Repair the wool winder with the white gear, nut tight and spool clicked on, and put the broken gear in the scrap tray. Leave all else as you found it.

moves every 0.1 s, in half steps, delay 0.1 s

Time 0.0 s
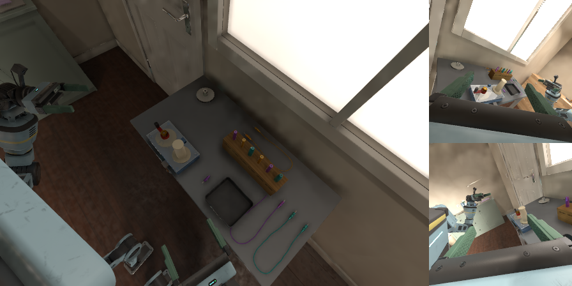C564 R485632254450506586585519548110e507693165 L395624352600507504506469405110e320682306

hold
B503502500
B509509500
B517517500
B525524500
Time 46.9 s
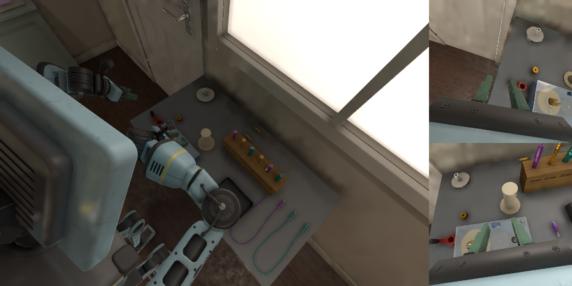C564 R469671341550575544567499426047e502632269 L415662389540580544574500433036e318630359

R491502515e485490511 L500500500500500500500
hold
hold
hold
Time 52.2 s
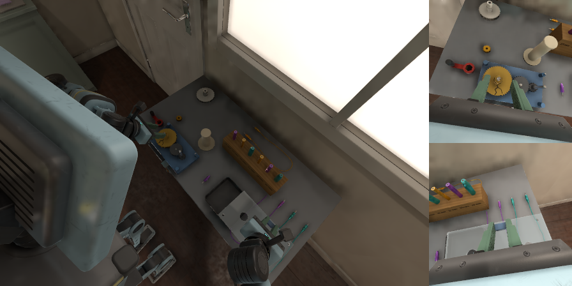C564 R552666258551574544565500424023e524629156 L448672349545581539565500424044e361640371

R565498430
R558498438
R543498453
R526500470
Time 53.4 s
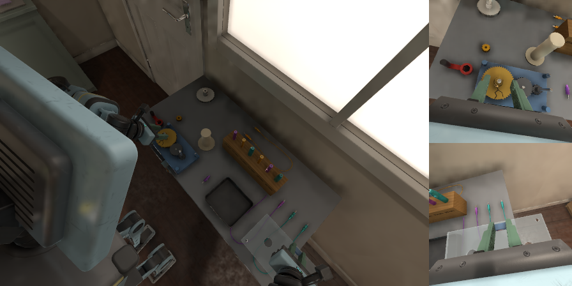C564 R566666243551574543565500424023e515628144 L450679351545581538565500424044e360644370

L509530507
L504516504
hold
hold
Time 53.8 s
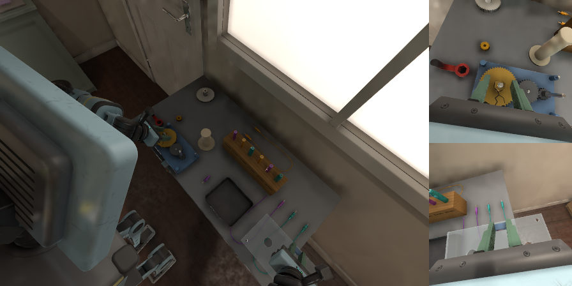C564 R566666243551574543565500424023e515628144 L451683352545581538565500424044e360646370

L500498500500500500460
L500498500500500500460
L500500500500500500461
L500500500
hold
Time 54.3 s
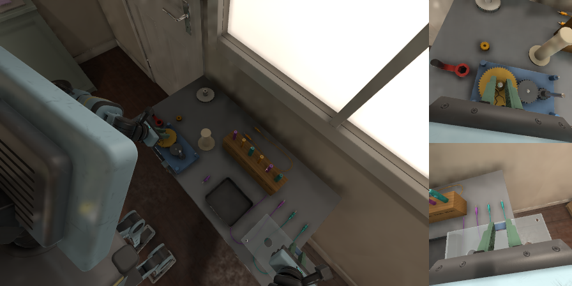C564 R566666243551574543565500424023e515628144 L451683352545581538565500424019e360646370

hold
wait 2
L500488500
L500474500
L500456500
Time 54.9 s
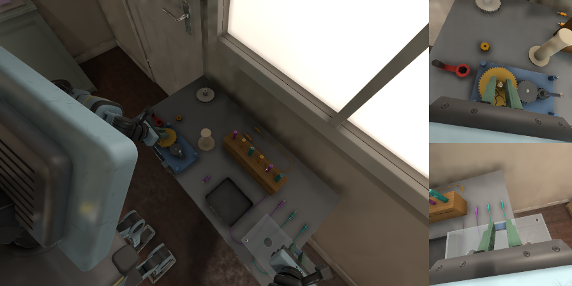C564 R566666243551574543565500424023e515628144 L451681352545581538565500424019e360645370

L502444498
L509432491500506502500e520462507
L523432478498512504500e534460506
L545444455496524504500e556468500
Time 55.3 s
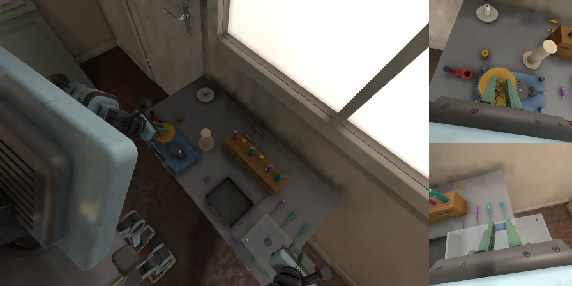C564 R565666243551574543565500424023e515628144 L453667350545582536561501421019e365638371

L562466436496532506500e576480495
L573482425496538506500e584490490
L577494423496538504500e587498482
L579502421498538502500e583502478
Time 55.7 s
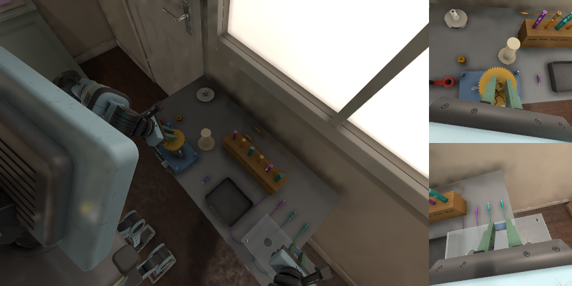C564 R566666243551574543565500424023e515628144 L468662335549585522539501408019e382635369

L579510419498538500500e582506472
L577514419498536498500e578508469
L577516419498534498500
L577518421498532498500
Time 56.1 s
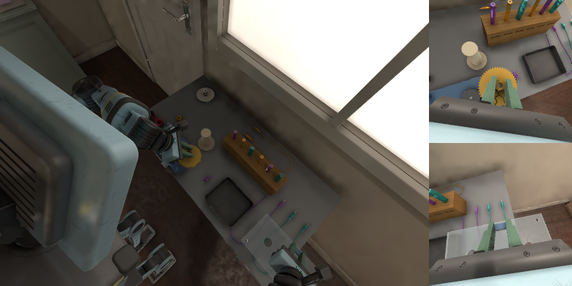C564 R566666243551574543565500424023e515628144 L485665318552585507513500401019e400637363

L577522421498532496500
L577524421500530494500
L577524423500528494500
L577526423500528494500
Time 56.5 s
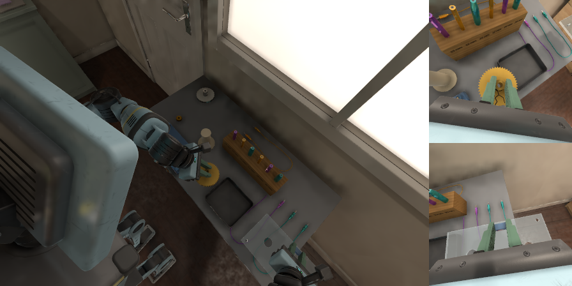C564 R566666243551574543565500424023e515628144 L502670301555584494490499400019e415640352

L575528425500526494500
L569526429500522494500e552508444
L562524438500516494500
L545518455500510494500
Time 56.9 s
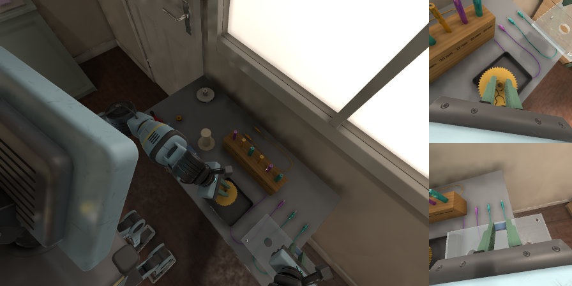C564 R566666243551574543565500424023e515628144 L517676286556582485474500403019e426643340

L528514474500506496500
L513506489
hold
hold
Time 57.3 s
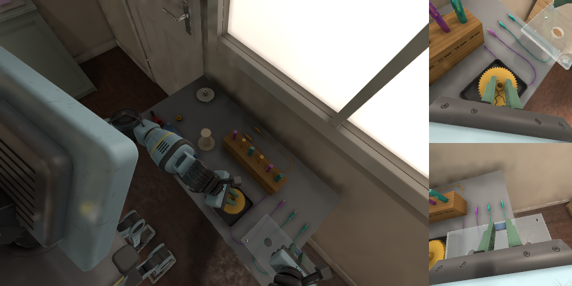C564 R566666243551574543565500424023e515628144 L521677282557581483471500404019e429644337

hold
L490504507498502500500
L483512511
L485530511
L492546505
